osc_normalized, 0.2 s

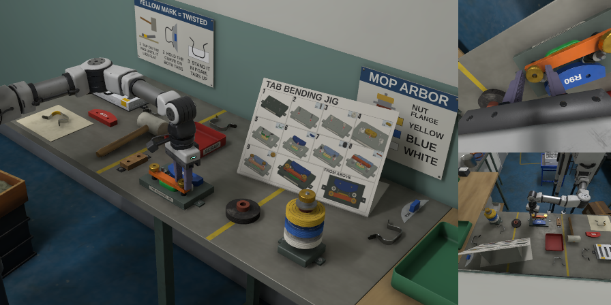R 577 -444 866, 0 -1 -100, 23 97 -1, 38. Base. Camera -415 -1463 1816, 65 56 -52, 66 -75 2

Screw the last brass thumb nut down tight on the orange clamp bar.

[-0.001, -0.002, 0.001, 0.001, -0.003, 0.636, 0.31, 0.000, 0.000, 0.000]
